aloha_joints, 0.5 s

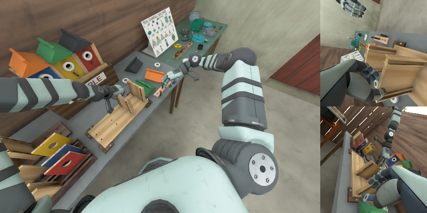R joints 112 33 1 64 -70 -51 -61, 523 -230 957, 1 34 -94, 2 94 34, 24, tips 13 21 104, 18 58 106, 3 58 105, -10 58 102. L joints 129 13 29 105 7 9 -73, 563 67 944, 36 19 -91, -45 89 0, 28, tips 13 -19 104, 19 -60 106, 6 -60 106, -9 -34 55. Torso joints 726. Base. Camera 117 -26 1446, 49 -19 -85, -35 -94 0
[2.250, 0.227, 0.500, 1.828, 0.117, 0.151, -1.278, 0.35, 0.013, -0.019, 0.104, 0.019, -0.060, 0.106, 0.006, -0.060, 0.106, -0.009, -0.034, 0.055, 1.958, 0.568, 0.025, 1.125, -1.223, -0.887, -1.057, 0.30, 0.013, 0.021, 0.104, 0.018, 0.058, 0.106, 0.003, 0.058, 0.105, -0.010, 0.058, 0.102, 0.726, 0.000, 0.000, 0.000]

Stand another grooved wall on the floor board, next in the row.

[2.407, 0.500, 0.321, 1.973, 0.053, 0.084, -1.497, 0.35, 0.013, -0.019, 0.104, 0.019, -0.060, 0.106, 0.006, -0.060, 0.106, -0.009, -0.033, 0.055, 1.959, 0.569, 0.025, 1.125, -1.223, -0.887, -1.057, 0.30, 0.013, 0.020, 0.105, 0.018, 0.058, 0.105, 0.003, 0.057, 0.105, -0.010, 0.058, 0.102, 0.726, 0.000, 0.000, 0.000]
